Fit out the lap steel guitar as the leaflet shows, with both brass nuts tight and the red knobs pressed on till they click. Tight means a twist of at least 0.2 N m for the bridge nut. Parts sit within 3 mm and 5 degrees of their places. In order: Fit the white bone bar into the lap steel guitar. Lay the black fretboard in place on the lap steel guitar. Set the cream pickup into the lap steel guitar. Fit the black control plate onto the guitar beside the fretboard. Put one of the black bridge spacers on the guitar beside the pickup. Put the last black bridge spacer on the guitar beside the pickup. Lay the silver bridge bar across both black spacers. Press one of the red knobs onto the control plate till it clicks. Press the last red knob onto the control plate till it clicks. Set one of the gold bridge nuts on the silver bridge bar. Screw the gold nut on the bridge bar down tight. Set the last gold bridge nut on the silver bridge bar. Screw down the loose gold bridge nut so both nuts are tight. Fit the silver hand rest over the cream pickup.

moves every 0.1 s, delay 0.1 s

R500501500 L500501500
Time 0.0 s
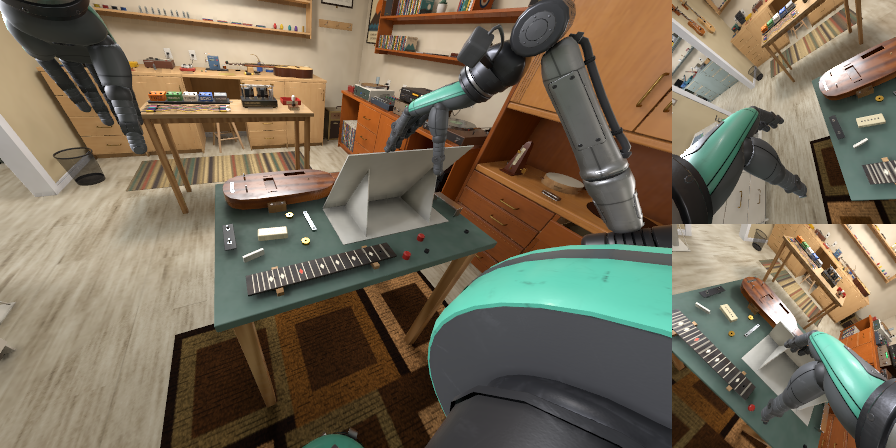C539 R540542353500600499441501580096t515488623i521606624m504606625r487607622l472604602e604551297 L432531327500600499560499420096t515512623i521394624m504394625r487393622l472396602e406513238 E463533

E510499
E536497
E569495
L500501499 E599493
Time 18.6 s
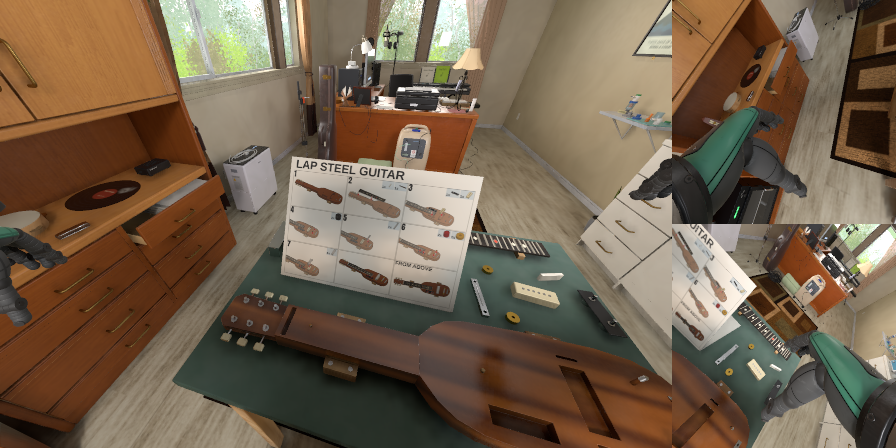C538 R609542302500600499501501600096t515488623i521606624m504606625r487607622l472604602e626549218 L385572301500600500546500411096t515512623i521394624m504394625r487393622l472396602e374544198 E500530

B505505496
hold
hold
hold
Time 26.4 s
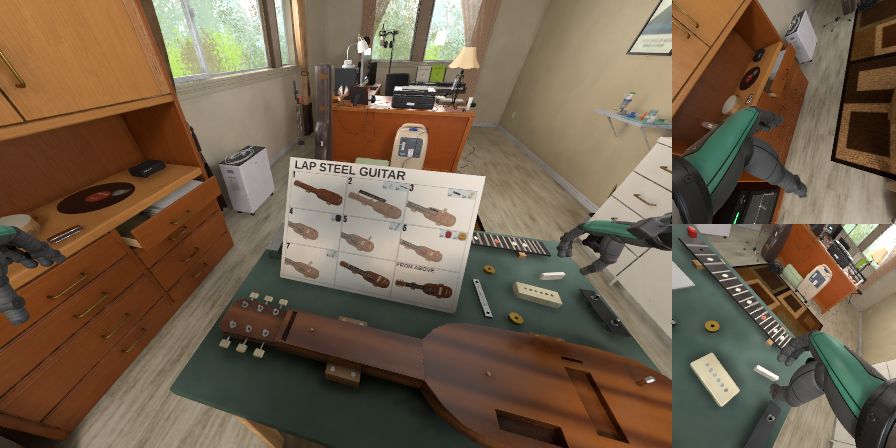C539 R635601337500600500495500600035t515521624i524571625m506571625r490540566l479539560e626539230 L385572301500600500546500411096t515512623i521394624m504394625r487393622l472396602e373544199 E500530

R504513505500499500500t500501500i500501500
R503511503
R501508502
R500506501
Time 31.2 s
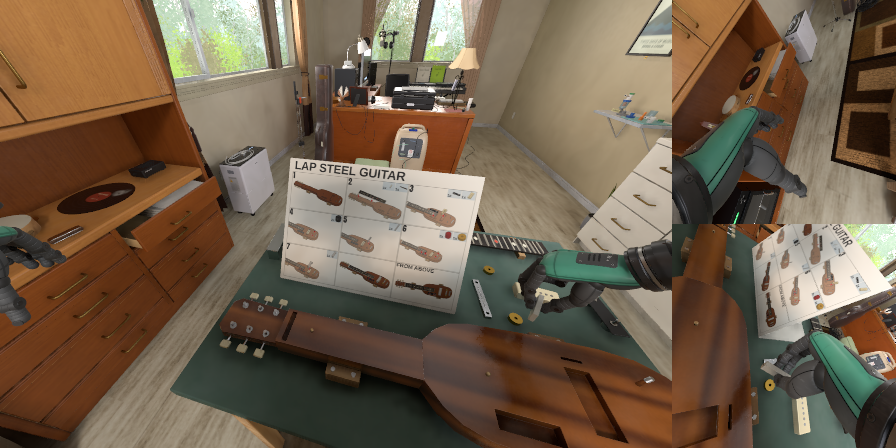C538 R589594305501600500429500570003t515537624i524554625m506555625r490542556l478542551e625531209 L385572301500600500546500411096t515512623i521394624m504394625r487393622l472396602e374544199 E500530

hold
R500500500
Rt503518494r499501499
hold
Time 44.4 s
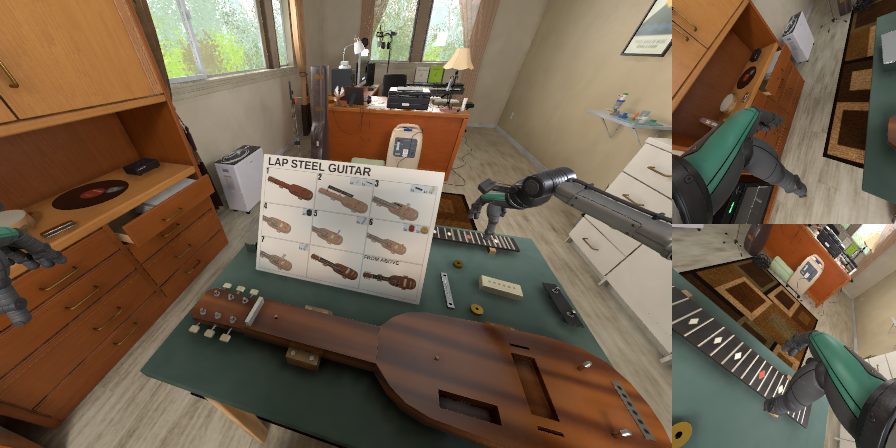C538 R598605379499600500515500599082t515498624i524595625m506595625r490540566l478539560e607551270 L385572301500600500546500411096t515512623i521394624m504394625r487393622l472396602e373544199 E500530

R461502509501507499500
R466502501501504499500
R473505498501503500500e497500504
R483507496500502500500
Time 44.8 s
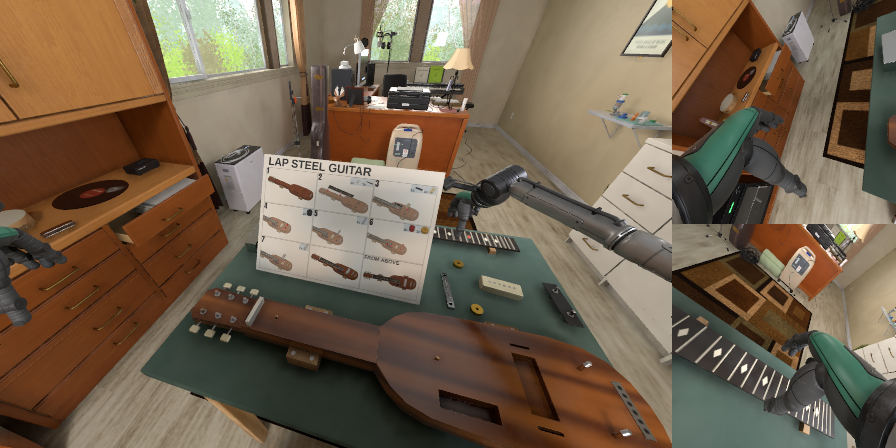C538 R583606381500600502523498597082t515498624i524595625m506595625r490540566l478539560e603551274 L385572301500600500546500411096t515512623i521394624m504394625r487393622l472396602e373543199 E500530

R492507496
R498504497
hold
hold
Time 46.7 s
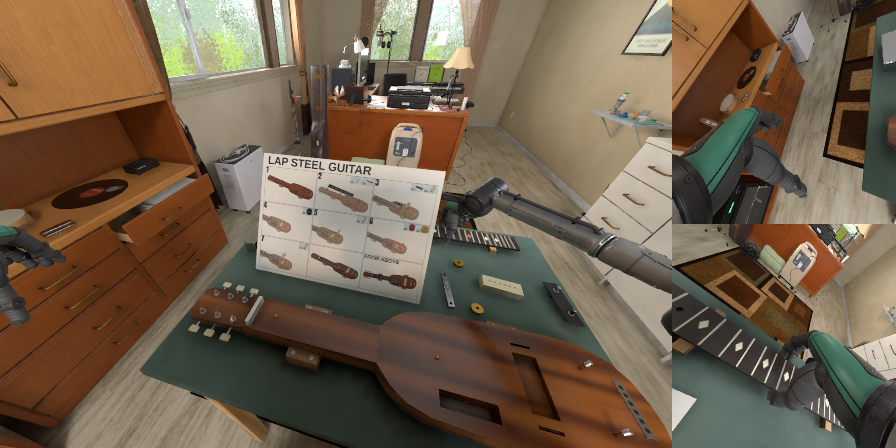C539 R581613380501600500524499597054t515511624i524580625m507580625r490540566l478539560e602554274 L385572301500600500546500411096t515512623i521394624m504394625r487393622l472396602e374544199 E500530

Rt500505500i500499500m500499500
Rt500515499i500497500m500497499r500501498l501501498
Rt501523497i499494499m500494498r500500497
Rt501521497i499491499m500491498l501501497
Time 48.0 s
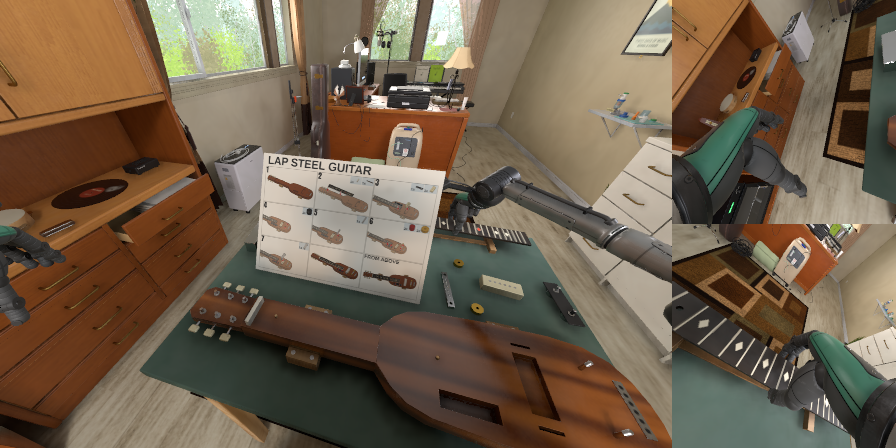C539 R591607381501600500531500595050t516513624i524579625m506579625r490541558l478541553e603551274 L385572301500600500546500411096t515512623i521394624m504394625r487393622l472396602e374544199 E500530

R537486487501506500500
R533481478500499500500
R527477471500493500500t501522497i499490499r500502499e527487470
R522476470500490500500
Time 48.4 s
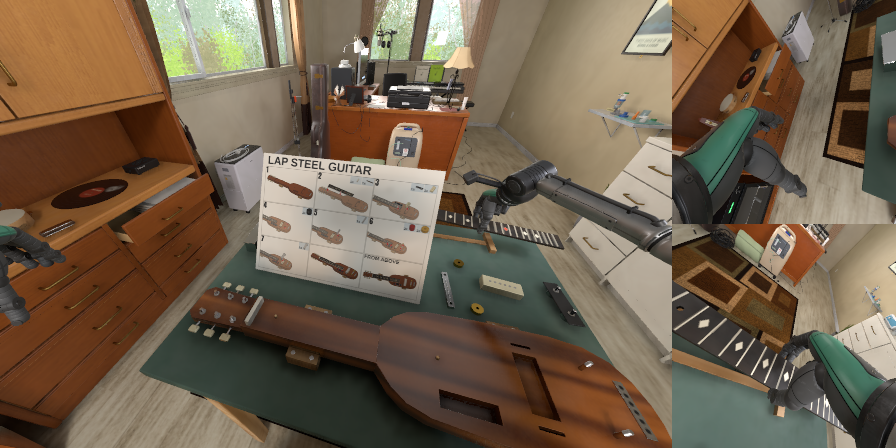C539 R606599373501600501533499594050t516513624i524579625m506579625r490542556l478542551e612548264 L385572301500600500546500411096t515512623i521394624m504394625r487393622l472396602e373544199 E500530

R518478473500491500500
R513482479499494500500
R509485483499496500500
R505489488
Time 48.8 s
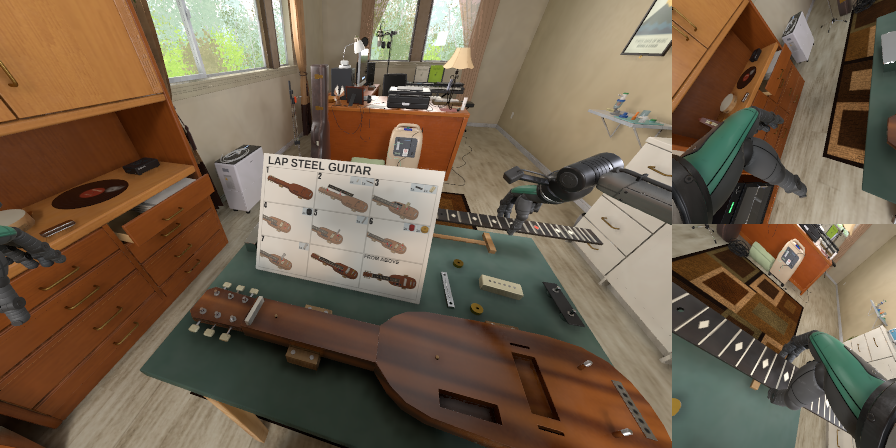C539 R613591364501600500523499597050t516513625i523579625m506579625r490543556l478542551e619544254 L385572301500600500546500411096t515512623i521394624m504394625r487393622l472396602e373544199 E500530

R503492491500500500500
R502496495
hold
hold
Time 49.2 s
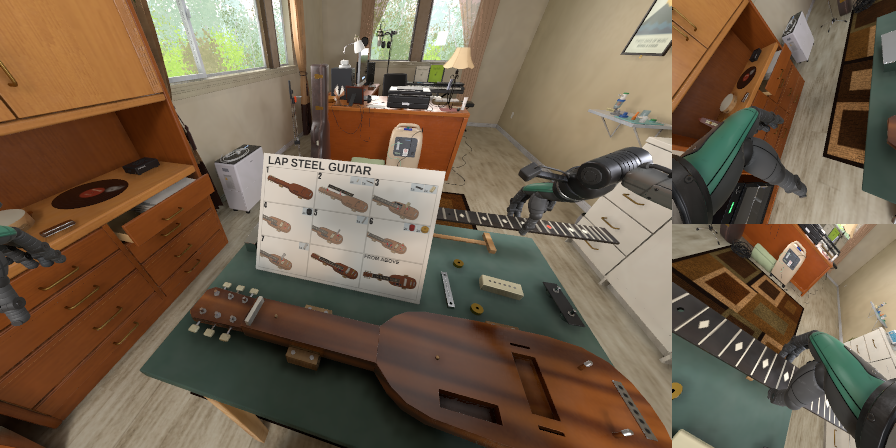C539 R614589361501600500523499597050t516513625i523579625m506579625r490543556l478542551e620543252 L385572301500600500546500411096t515512623i521394624m504394625r487393622l472396602e373544199 E500530

hold
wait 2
R499498500
hold
hold
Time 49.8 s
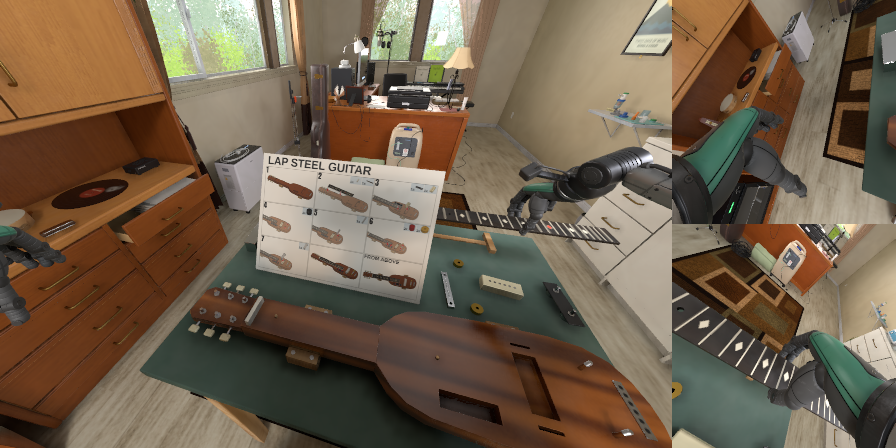C539 R614589361501600500523499597050t516513625i523579625m506579625r490543556l478542551e620543252 L385572301500600500546500411096t515512623i521394624m504394625r487393622l472396602e373544199 E500530

hold
B498499501
B492496504
Rt500521496 B484492509
B475486515
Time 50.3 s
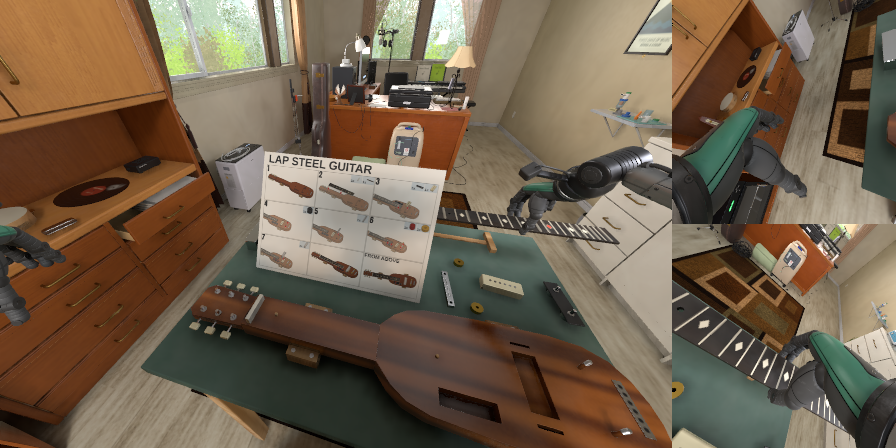C539 R614589361502600500523500597050t515513625i523579625m506579625r490543556l478542551e620543252 L385572301500600500546499411096t515512623i521394624m504394625r487393622l472396602e373543200 E500530

B468482519
B461478522
R501499498 B456475525
B453472528
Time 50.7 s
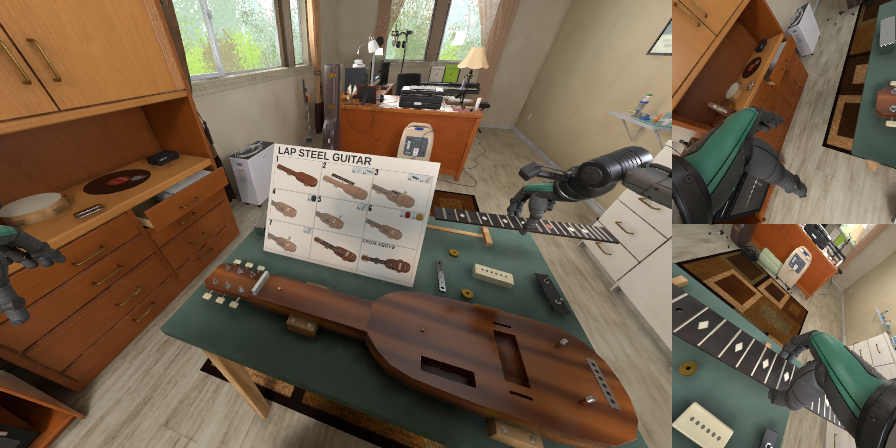C539 R614589361502600500523499597050t515513624i523579625m506579625r490543556l478542551e620543252 L385572301500600500546500411096t515512623i521394624m504394625r487393622l472396602e374544199 E500530

B451471530
B449470530
B449470530
B451471529
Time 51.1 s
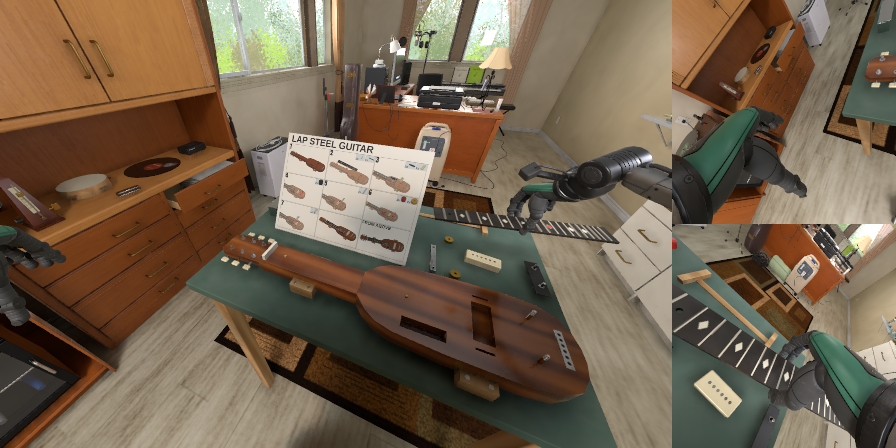C538 R614589361501600500523499597050t515513624i523579625m506579625r490543556l478542551e619543254 L385572301500600500546500411096t515512623i521394624m504394625r487393622l472396602e372544203 E500530

B454474527
B459476524
B465480521
B472484517
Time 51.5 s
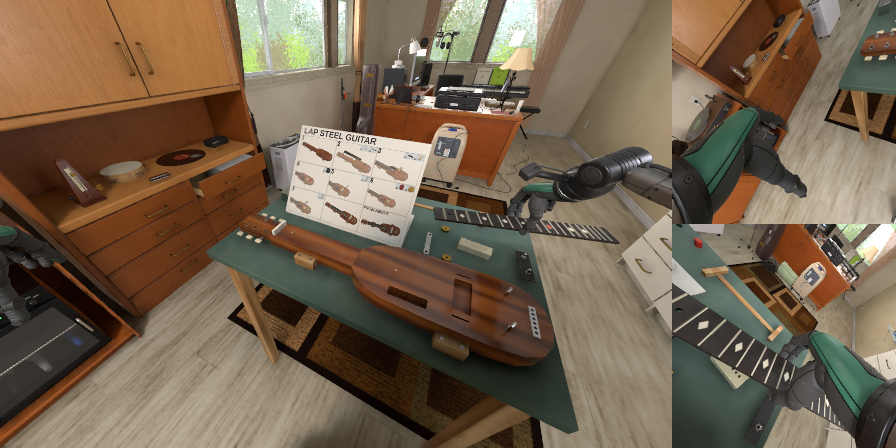C538 R613589361501600501523499597050t515513624i523579625m506579625r490543556l478542551e619543254 L385572301500600500546500411096t515512623i521394624m504394625r487393622l472396602e372544202 E500530

B479488512
B487493507
hold
hold
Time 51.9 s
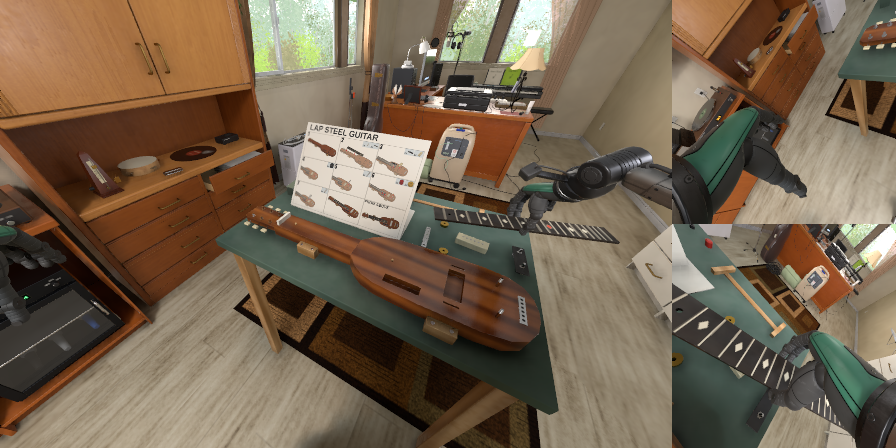C538 R614589361501600501524499597050t515513624i523579625m506579625r490543556l478542551e620543253 L385571301500600500546500411096t515512623i521394624m504394625r487393622l472396602e373544199 E500530

hold
hold
hold
R498493498
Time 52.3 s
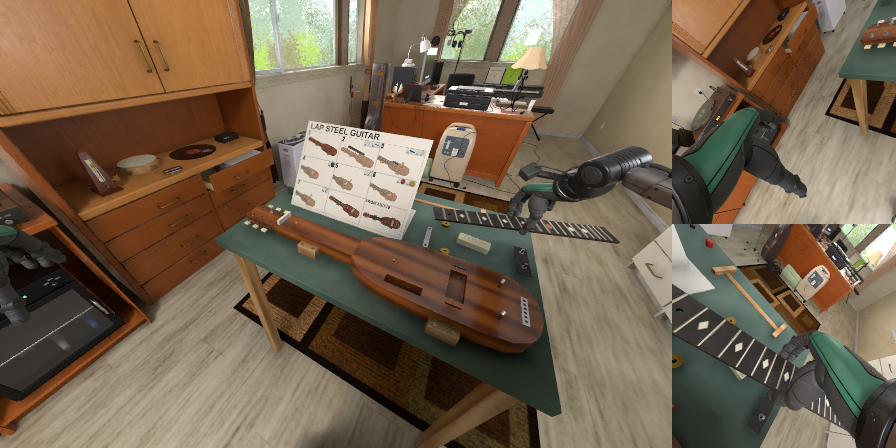C539 R614589361501600500523499597050t515513624i523579625m506579625r490543556l478542551e620543252 L385572301500600500546500411096t515512623i521394624m504394625r487393622l472396602e373544199 E500530

R493488499
R485488500500501500500
R476493501500502500500
R468497500500502500500
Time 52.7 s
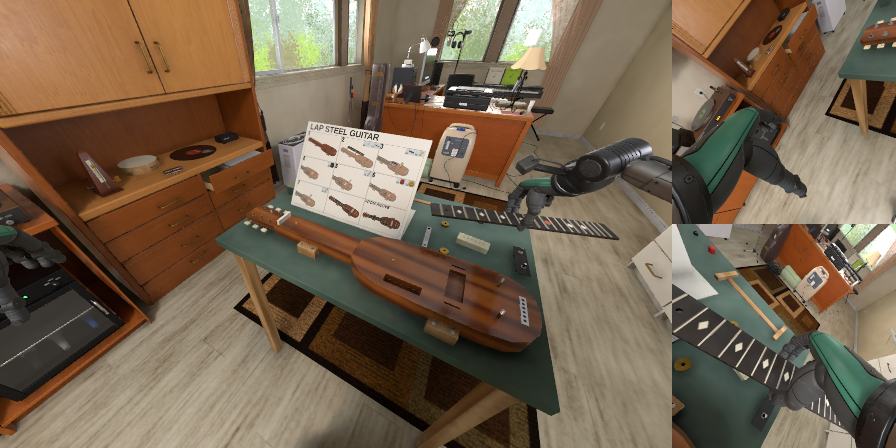C539 R606585361501600501525499597050t515513624i523579625m506579625r490543556l478542551e620543253 L385572301500600500546500411096t515512623i521394624m504394625r487393622l472396602e373544199 E500530

R462499500500502500500
R457502499499503500500
R452504500499504500500t502522497
R448505500500504500500e489504518
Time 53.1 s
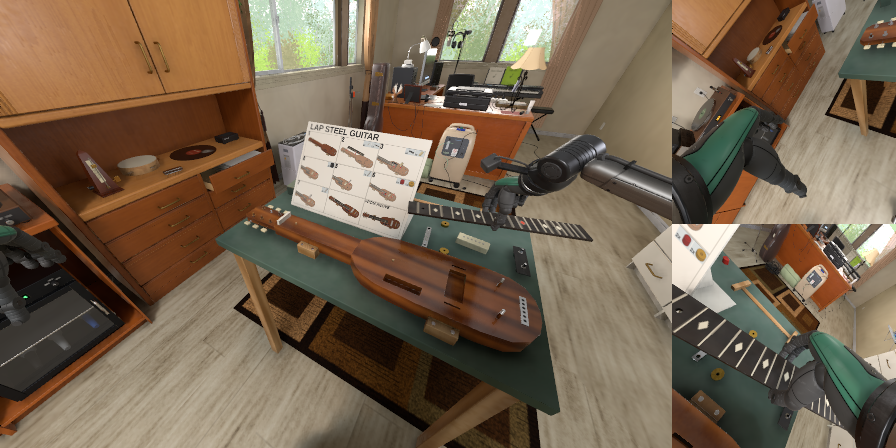C539 R587586361502600500530499595050t515513624i523579625m506579625r490543556l478542551e617544258 L385572301500600500546500411096t515512623i521394624m504394625r487393622l472396602e373544199 E500530

R446505500500503500500e487503520
R447504500500503500500e484503523
R447505499500504500500e481504525
R446505499500504500500
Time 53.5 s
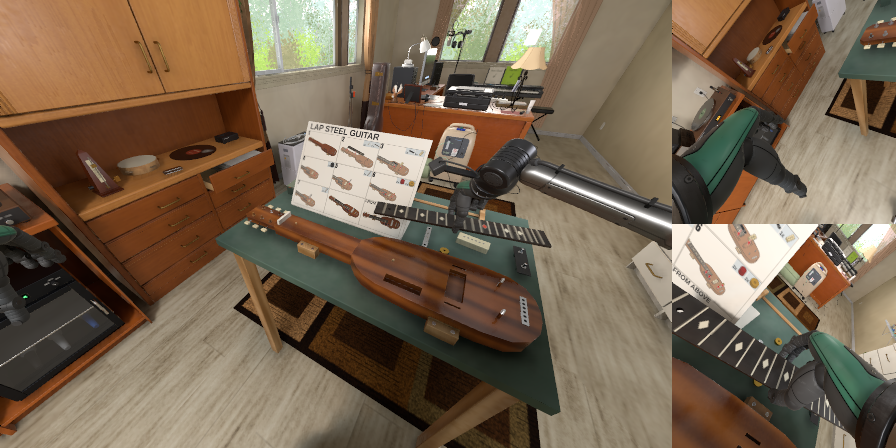C539 R567588361502600501534499594050t515513625i523579625m506579625r490543556l478542551e610546268 L385572301500600500546500411096t515512623i521394624m504394625r487393622l472396602e373544199 E500530

R446504500500503501500
R447504500499503501500
R447505500499504500500
R447505500500504500500e465503525
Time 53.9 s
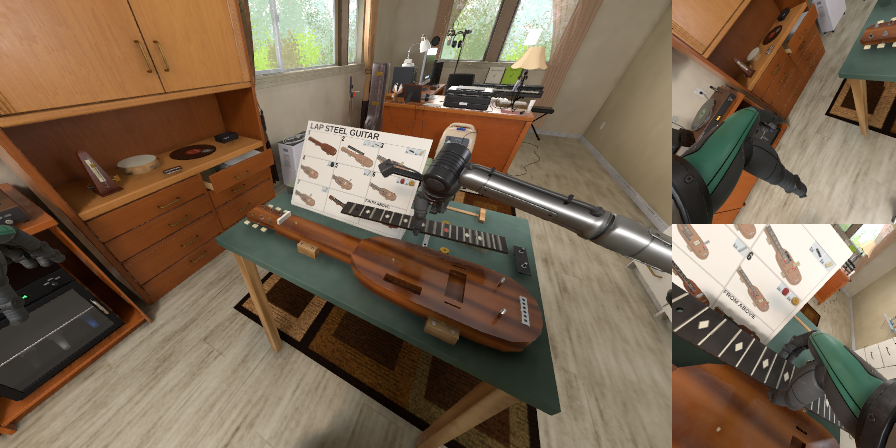C539 R541590360501600500540500592050t515513625i523579625m506579625r490543556l478542551e598549279 L385571301500600500546500411096t515512623i521394624m504394625r487393622l472396602e373544199 E500530

R446505499501503500500e464501523
R447504499501503500500e461502522
R448505499500504500500e458504520
R452504500500504500500e459502516
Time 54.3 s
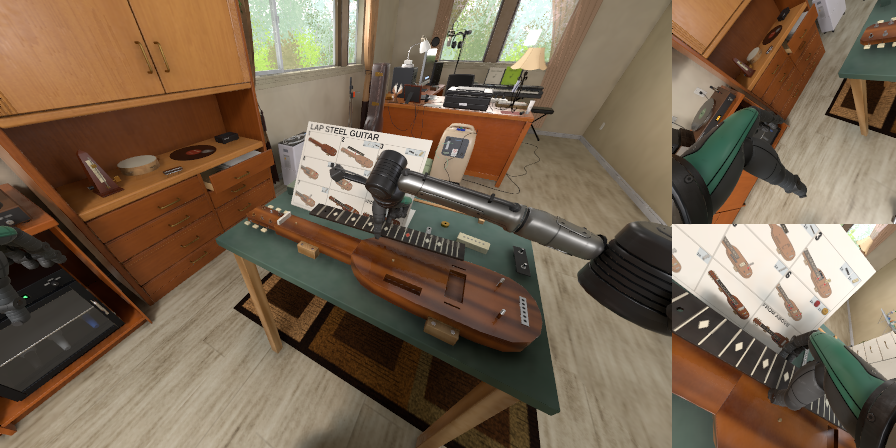C539 R518593360501600500545499589050t515513625i523579625m506579625r490543556l478542551e581550289 L385572301500600500546500411096t515512623i521394624m504394625r487393622l472396602e374544199 E500530

R457505500500503500500e462502512
R465506499500502500500e469503508
R473507499e476504505
R484508500501501500500e485503503
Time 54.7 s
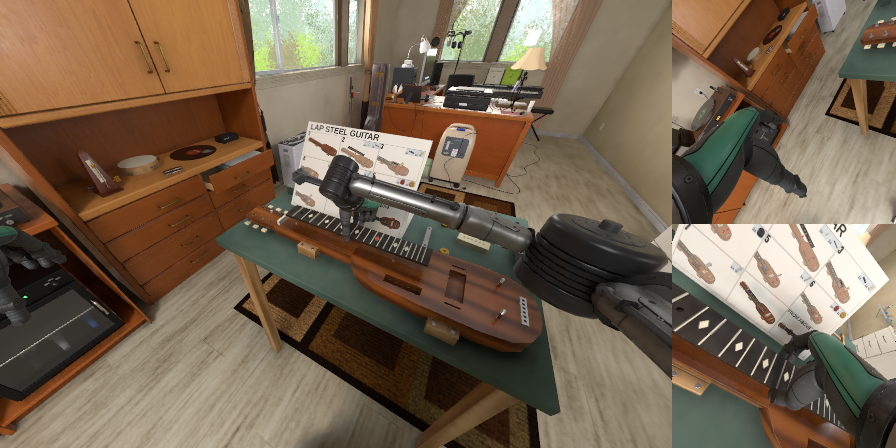C539 R505595360501600500548499588050t515513625i523579625m506579625r490543556l478542551e567551293 L385572301500600500546500411096t515512623i521394624m504394625r487393622l472396602e374544199 E500530

R492508500
R498505500500500501500
R500501500
hold
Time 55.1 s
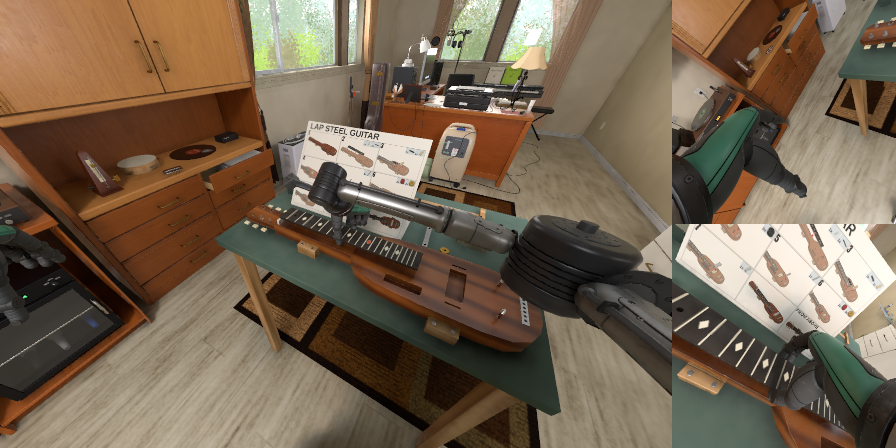C539 R503597360501600500548499588050t515513625i523579625m506579625r490543556l478542551e565552293 L385572301500600500546500411096t515512623i521394624m504394625r487393622l472396602e374544199 E500530

hold
hold
hold
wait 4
R501500500
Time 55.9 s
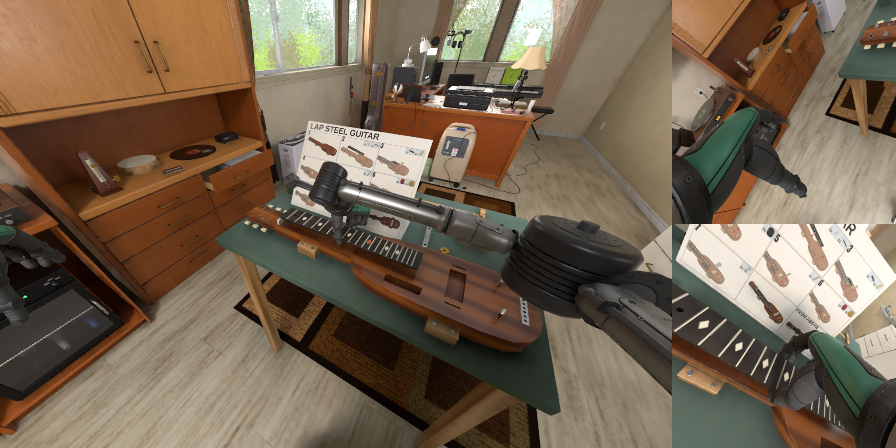C539 R503597360501600500548499588050t515513625i523579625m506579625r490543556l478542551e565552293 L385572301500600500546500411096t515512623i521394624m504394625r487393622l472396602e374544199 E500530

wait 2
R500499500
hold
R500499499
R500500498
R500502497499500501500
R500503497
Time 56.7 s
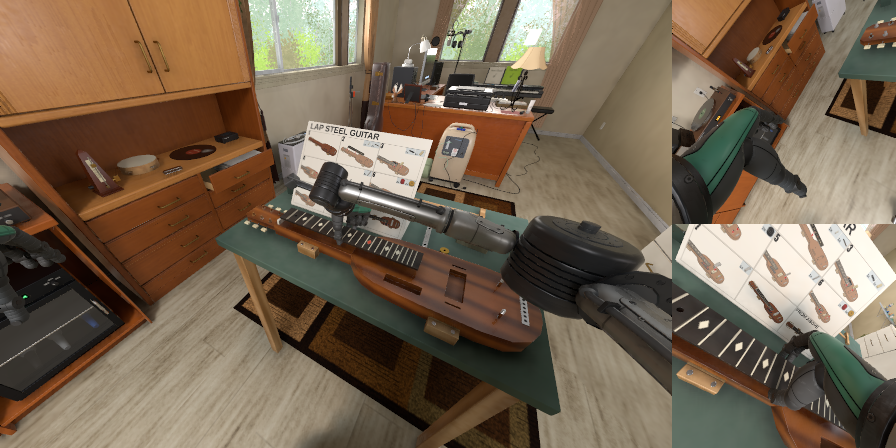C539 R503598359500600500548500588050t515513625i523579625m506579625r490543556l478542551e566552293 L385572301500600500546500411096t515512623i521394624m504394625r487393622l472396602e374544199 E500530

R500503499
R500504500
R499505499
R500505499
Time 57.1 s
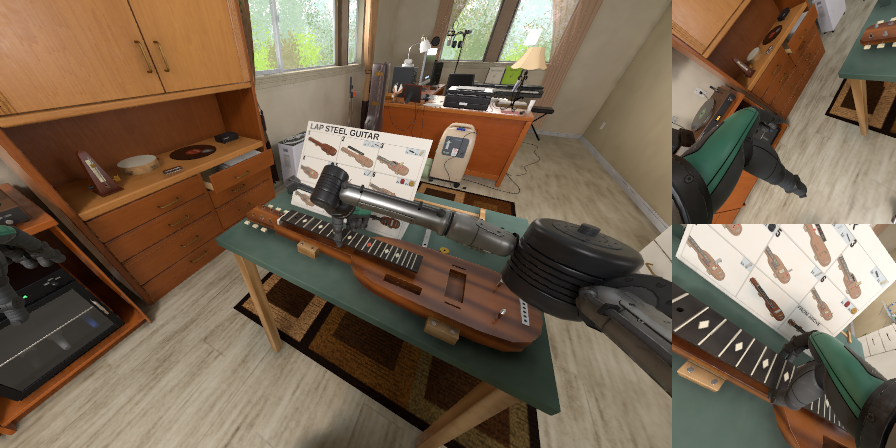C539 R503599359500600499548501588050t515513625i523579625m506579625r490543556l478542551e566553293 L385572301500600500546500411096t515512623i521394624m504394625r487393622l472396602e374544199 E500530

R500504500
R500503500
R500502500
R500502500
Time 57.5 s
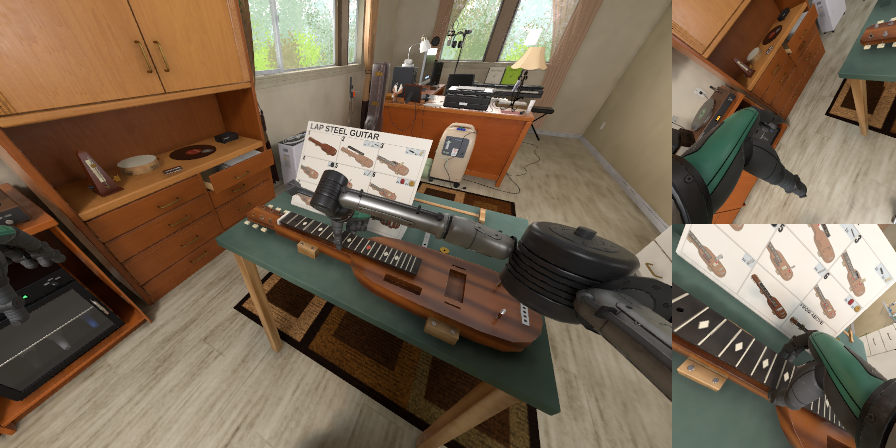C539 R503602359500600499548501588050t515513625i523579625m506579625r490543556l478542551e566554293 L385572301500600500546500411096t515512623i521394624m504394625r487393622l472396602e374544199 E500530

R501502500
R501503500
hold
R500500500500500500500
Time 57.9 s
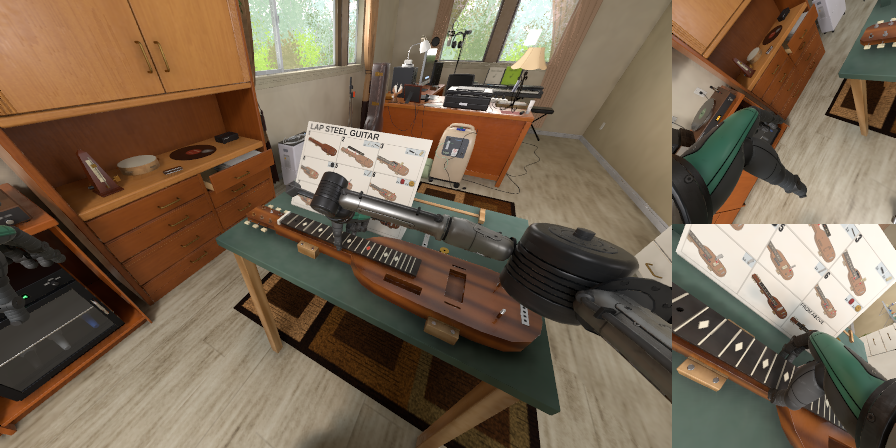C539 R503602359500600500548500588050t515513625i523579625m506579625r490543556l478542551e566554293 L385572301500600500546500411096t515512623i521394624m504394625r487393622l472396602e374544199 E500530

hold
hold
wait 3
Rt500517497i500492499m500493499
Rt500506500i500497500m500498500
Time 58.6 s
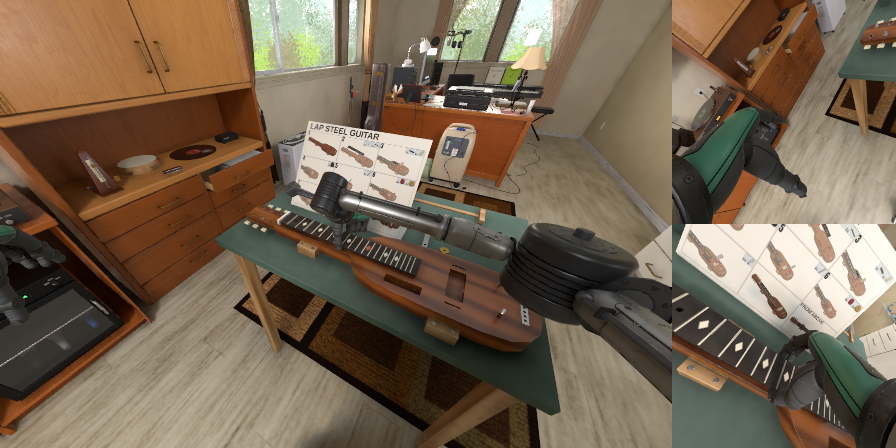C539 R503602359500600500548500588051t515513625i524579625m506579625r490543556l478542551e566554293 L385572301500600500546500411096t515512623i521394624m504394625r487393622l472396602e374544199 E500530

R500499500t500499500i500501500m500501500
Rt500499500i500502500
Rt500499500i500502500m500502500
Rt500498500i500502500m500502500
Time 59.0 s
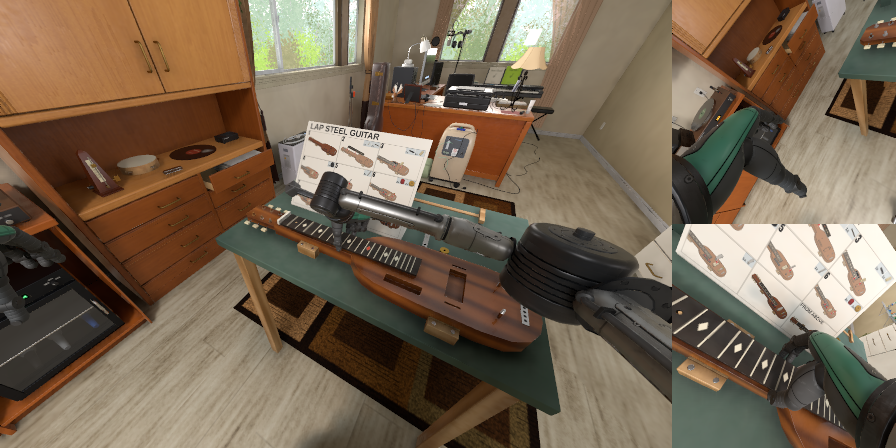C539 R503602359500600500548500588055t515511625i524581625m506580625r490543556l478542551e566554292 L385572301500600500546500411096t515512623i521394624m504394625r487393622l472396602e374544199 E500530

Rt500495500i500505500m500506500r500499501l500499501
Rt500494500i500507500m500507500r500499502
Rt500496500r500498506l501498505
Rr500499504l501499503
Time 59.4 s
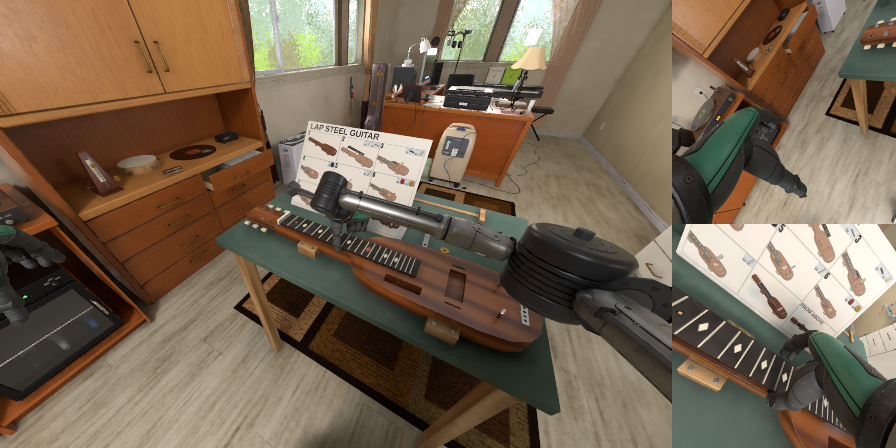C539 R503602359500600500548500588067t515505625i524588625m506588625r490541560l478540554e566554293 L385572301500600500546500411096t515512623i521394624m504394625r487393622l472396602e374544199 E500530

Rm500501500r500497504l501499506
Rr500498503
Rr500499503l500499504
R500499500r500500502l500500502
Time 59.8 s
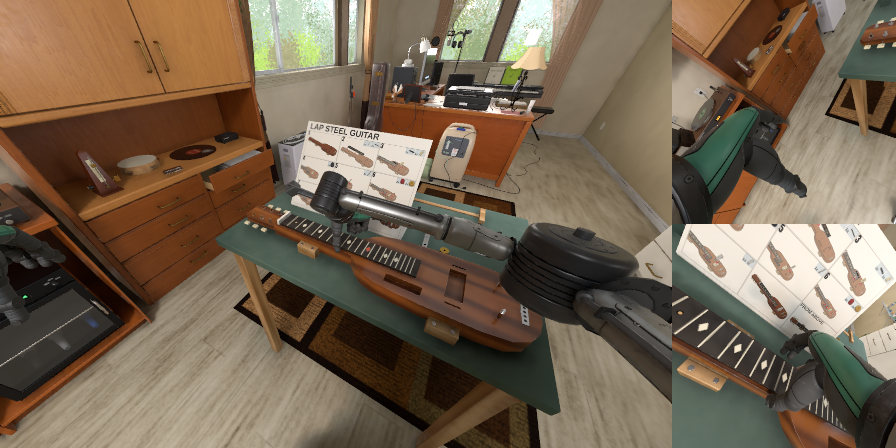C539 R503602359500600500548500588068t515505625i524588625m506588625r490539563l479539559e566554293 L385572301500600500546500411096t515512623i521394624m504394625r487393622l472396602e374544199 E500530

R501498500r500500502
R503493500r500501501
R507489501r500501501
R515489501500501500500r500501501
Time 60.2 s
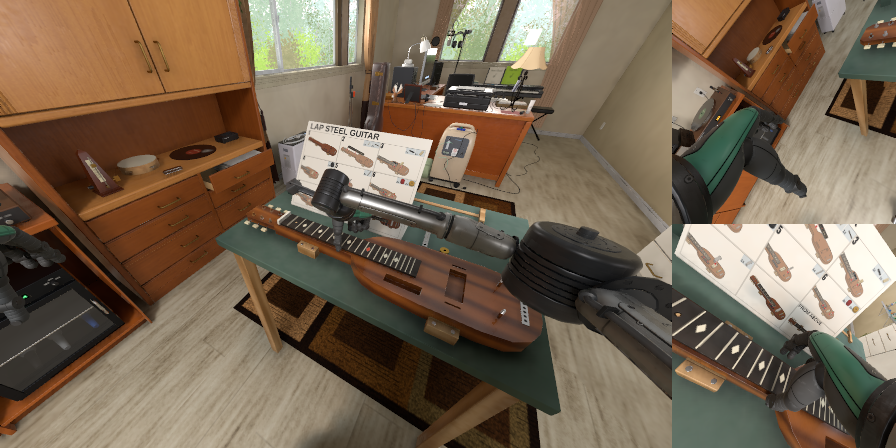C539 R505599359500600500548500588068t515505625i524588625m506588625r490540565l479539560e567553292 L385572301500600500546500411096t515512623i521394624m504394625r487393622l472396602e374544199 E500530

R523492502
R532495503500501500500
R538498503500501500500
R544500504500502500500e531497490
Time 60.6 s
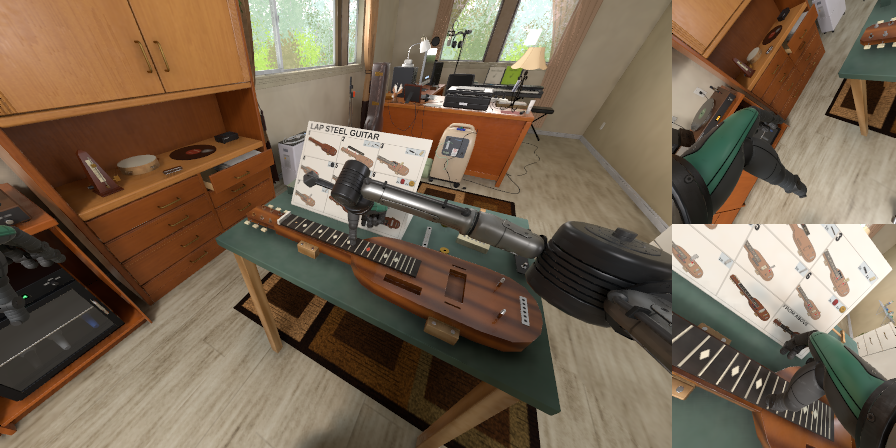C539 R517597361500600500549500587068t515505625i524588625m506588625r490540566l479539560e577553290 L385572301500600500546500411096t515512623i521394624m504394625r487393622l472396602e374544199 E500530

R548500505500502500500e532496488
R552500505500502500500e533497485
R553501505500502500500e532498483
R554501505500503500500e529497483
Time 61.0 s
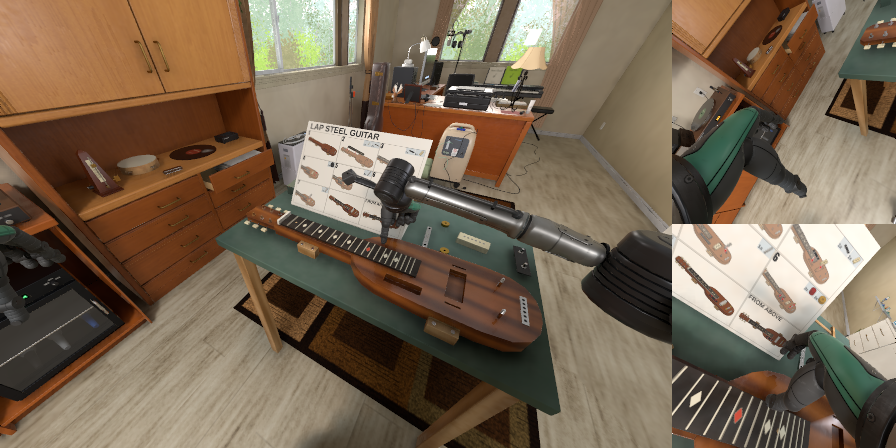C539 R542597363500600500552500585068t515505625i524588625m506588625r490540566l479539560e591551284 L385572301500600500546500411096t515512623i521394624m504394625r487393622l472396602e373544199 E500530

R554500505
R554500505500502499500
R553501505500502499500
R553501505500502500500
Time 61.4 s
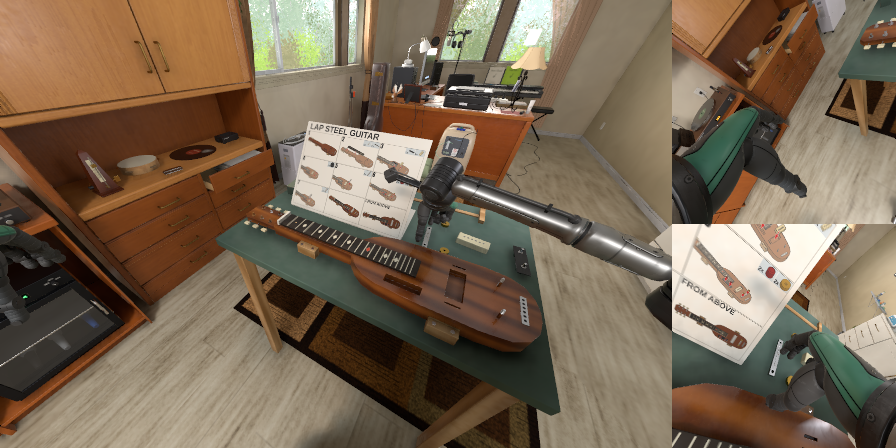C539 R562598366501600500555500584068t515505625i524588625m506588625r490540566l479539560e601551276 L385572301500600500546500411096t515512623i521394624m504394625r487393622l472396602e374544199 E500530

R554501505500503500500e518495484
R554501505e516494485
R552501505500502500500e513496487
R548505504500502500500e510499489
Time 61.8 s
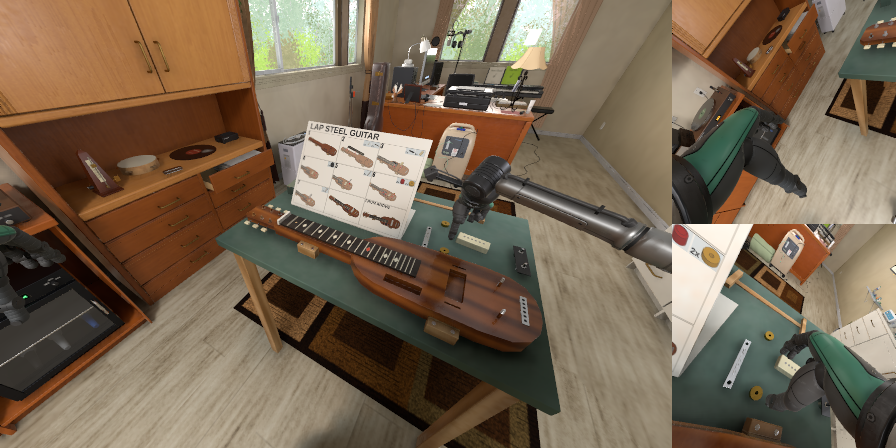C539 R585598368500600500557500582068t515505625i524588625m506588625r490540566l479539560e608549269 L385572301500600500546500411096t515512623i521394624m504394625r487393622l472396602e374544199 E500530

R542509504501502499500e507500492
R531513503
R520516502500501500500
R510516501500501500500
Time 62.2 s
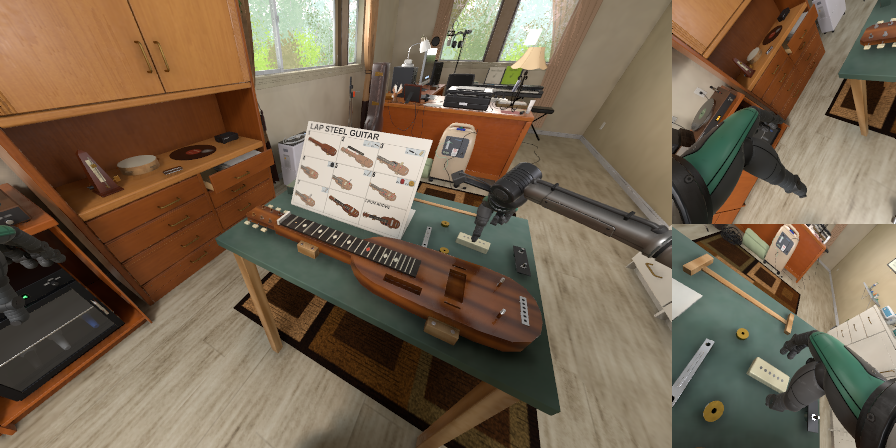C539 R599605369500600500559500581068t515505625i524588625m506588625r490540566l479539560e610550267 L385572301500600500546500411096t515512623i521394624m504394625r487393622l472396602e373544199 E500530

R503513500
hold
R499502499
hold
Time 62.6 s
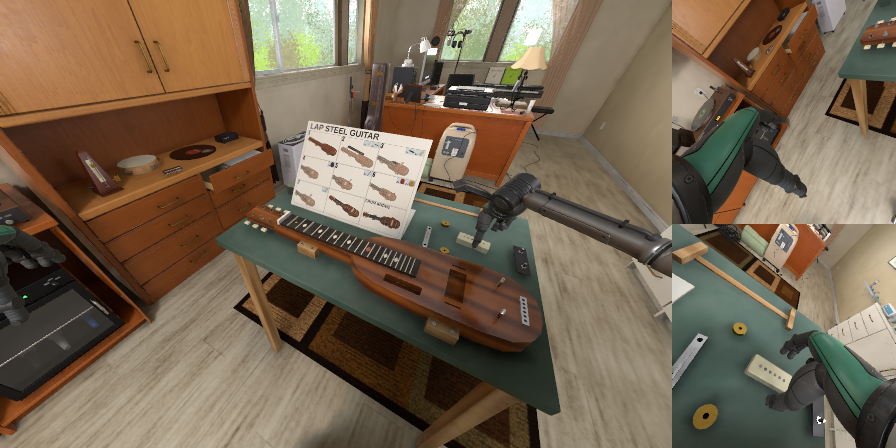C539 R599607369501600500559500581068t515505625i524588625m506588625r490540566l479539560e610551267 L385572301500600500546500411096t515512623i521394624m504394625r487393622l472396602e374544199 E500530

R500500500
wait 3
R499503501t500504500i500495500m500495500
R499507502
R500511502i500495500m500495500
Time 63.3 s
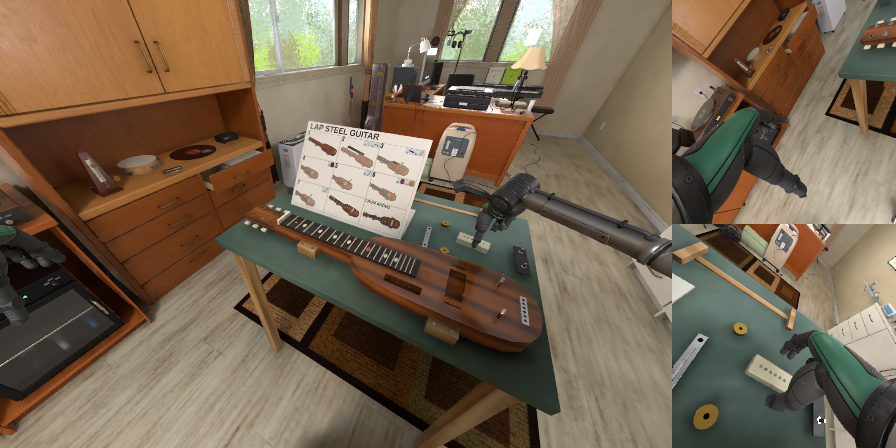C539 R599608370501600500559500580064t515507625i524585625m506586625r490540566l479539560e609551267 L385572301500600500546500411096t515512623i521394624m504394625r487393622l472396602e374544199 E500530

R500512502t500503500i500495500m500495500
R500510501t500503500i500495500m500495500
R500506500t500503500i500495500m500495500
R500503499t500504500i500495500m500495500
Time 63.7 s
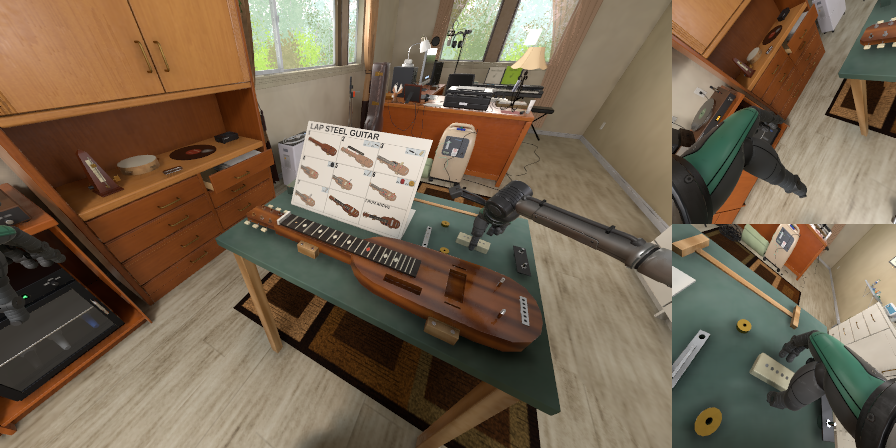C539 R599613370501600500559500580054t515510625i524579625m506579625r490540566l479539560e608553268 L385572301500600500546500411096t515512623i521394624m504394625r487393622l472396602e373544199 E500530

Rt500504500i500495500m500495500
Rt500504500i500495500m500495500
Rt500504500i500495500m500495500
Rt500505500i500495500m500495500
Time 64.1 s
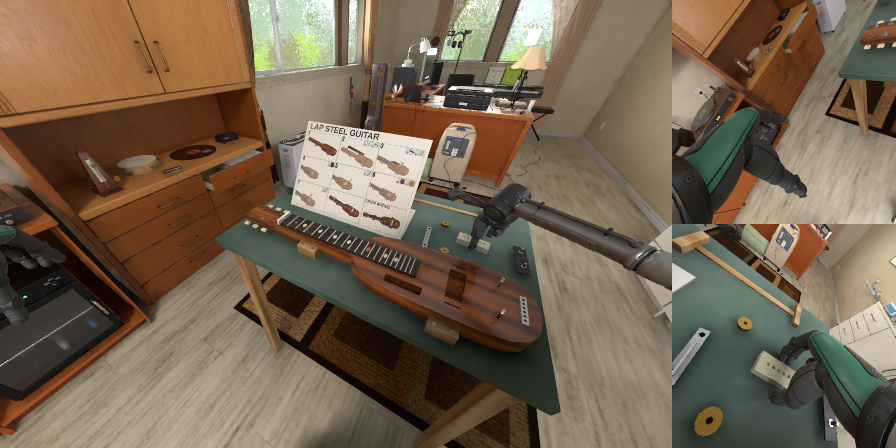C539 R599613370501600500559500580043t515515625i524573625m506573625r490540566l479539560e609553268 L385572301500600500546500411096t515512623i521394624m504394625r487393622l472396602e374544199 E500530

Rt500505500i500495500m500495500
Rt500505500i500495500m500495500
Rt500505500i500494500m500495500
Rt500501500i500499500m500499500
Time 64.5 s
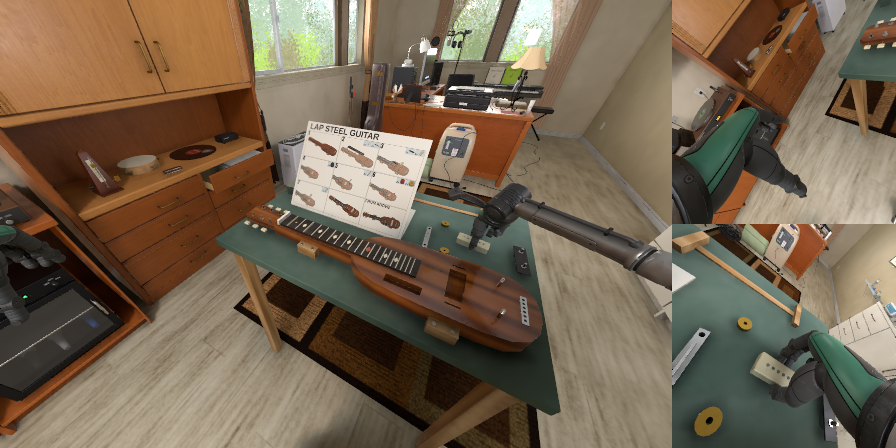C539 R599613370501600500559500580033t515520625i524567626m506567625r490540566l479539560e609553268 L385572301500600500546500411096t515512623i521394624m504394625r487393622l472396602e373544199 E500530

Rt500508499i500497499m500498499r500500499l500500499
Rt501515497i499495498m500495498r500500497l500500497
Rt501520496i499492498m500492497l501500497
R500498500t501518496r500500497
R500492500t501519496i499490498m499490497r500500497l501501498
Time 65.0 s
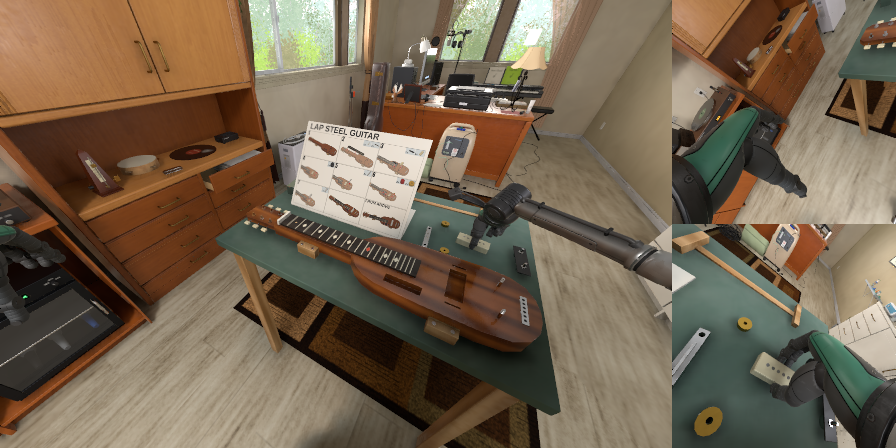C539 R599613370501600500559500580030t515522625i524567626m507567625r491540563l479539557e609553268 L385572301500600500546500411096t515512623i521394624m504394625r487393622l472396602e373544199 E500530

R499486500500499500500l501500498
R497481497500496500500r500500497l500500498
R495478493500493500500t502519495l500500498
R493479490500490500500r499500497l500500498
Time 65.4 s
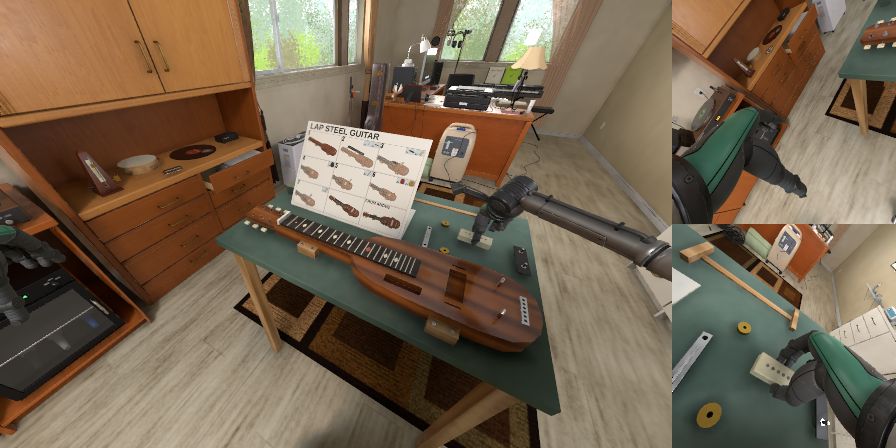C539 R598606369501600500555499584030t515521625i524566626m506566626r491540559l479540554e611551266 L385572301500600500546500411096t515512623i521394624m504394625r487393622l472396602e374544199 E500530

R491483488500488500500
R489488486500485500500r500501498l500501498
R487490484499483500500
R487492484499483500500
